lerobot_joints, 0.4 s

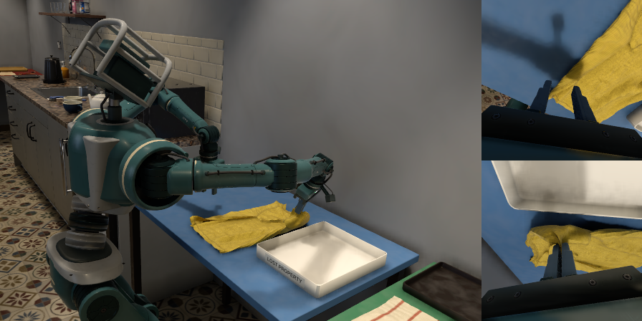R joints 92 32 -104 57 120 -70 -89, 607 -192 895, 3 40 -92, -95 -26 -14, 4. L joints 115 25 -120 111 -75 64 97, 404 77 917, 2 -3 -100, 35 -94 4, 37. Torso joints 356. Base. Camera -407 -1133 1507, 59 75 -31, 79 -60 5
{"right_j1.pos": 91.8, "right_j2.pos": 32.1, "right_j3.pos": -103.9, "right_j4.pos": 57.1, "right_j5.pos": 120.2, "right_j6.pos": -69.9, "right_j7.pos": -88.6, "right_grip.pos": 3, "left_j1.pos": 114.8, "left_j2.pos": 25.4, "left_j3.pos": -119.9, "left_j4.pos": 110.7, "left_j5.pos": -74.6, "left_j6.pos": 63.6, "left_j7.pos": 96.5, "left_grip.pos": 34, "t1.pos": 356.4, "forward.pos": 0.0, "left.pos": 0.0, "turn_left.pos": 0.0}

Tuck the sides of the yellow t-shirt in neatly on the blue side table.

{"right_j1.pos": 91.8, "right_j2.pos": 32.1, "right_j3.pos": -103.9, "right_j4.pos": 57.1, "right_j5.pos": 120.2, "right_j6.pos": -69.8, "right_j7.pos": -88.5, "right_grip.pos": 1, "left_j1.pos": 116.5, "left_j2.pos": 25.1, "left_j3.pos": -120.6, "left_j4.pos": 116.1, "left_j5.pos": -74.7, "left_j6.pos": 63.9, "left_j7.pos": 93.5, "left_grip.pos": 36, "t1.pos": 356.6, "forward.pos": -0.3, "left.pos": 0.0, "turn_left.pos": 0.0}
